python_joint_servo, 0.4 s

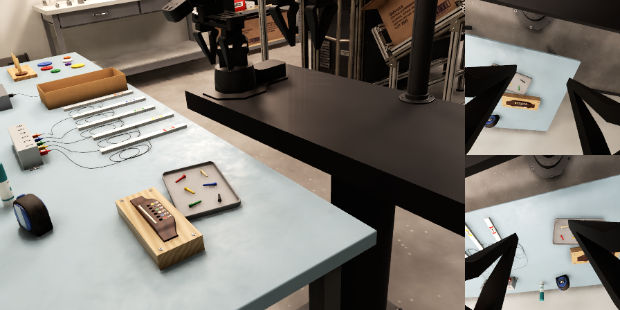R joints 53 13 77 -2 90 54, 324 -136 217, 3 -2 -100, 2 100 -2, 66. L joints 62 24 49 -3 110 56, 283 76 277, 2 6 -100, 8 100 6, 66. Camera 816 633 449, -49 -75 -45, -81 58 -10
right.servo_j([0.919, 0.226, 1.340, -0.037, 1.576, 0.937])
right.gripper.move(0.066)
left.servo_j([1.078, 0.412, 0.855, -0.049, 1.916, 0.983])
left.gripper.move(0.066)

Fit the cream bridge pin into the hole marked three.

right.servo_j([0.917, 0.226, 1.342, -0.028, 1.568, 0.973])
right.gripper.move(0.058)
left.servo_j([1.078, 0.412, 0.855, -0.050, 1.914, 0.983])
